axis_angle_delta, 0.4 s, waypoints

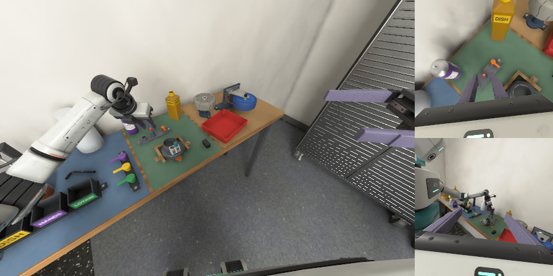R 353 -320 317, 30 95 -7, 95 -30 0, 128. L 651 199 72, 43 -7 -90, -16 -99 0, 36. Camera 150 -9 482, 70 -8 -71, -12 -99 0

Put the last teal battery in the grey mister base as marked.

right position: 0.0 0.0 0.0; rotation: -0.13 -0.14 -0.98 0.1
left position: -0.1 -0.1 -1.6; rotation: -0.07 -1.00 0.01 0.4; gripper: 0.0
